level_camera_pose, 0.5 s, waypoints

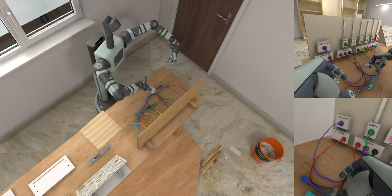R 158 1812 1092, 35 79 50, 82 0 -57, 15, tips 12 20 105, 12 59 105, 5 37 62, -8 34 55. L 295 1693 1318, -67 61 -41, -52 0 85, 15, tips 13 -20 104, 13 -59 105, 6 -37 62, -8 -34 55. Base. Camera 1892, 4 88 48, 100 -5 0
R540953523535579550582500443015t500500500i500500500m500500500r500500500 L574923580433561459448500585015t500500500i500500500m500500500r500500500 B500500500

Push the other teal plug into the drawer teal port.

R538952530542575552578499438015m500499501 L574923580433562459448500585015
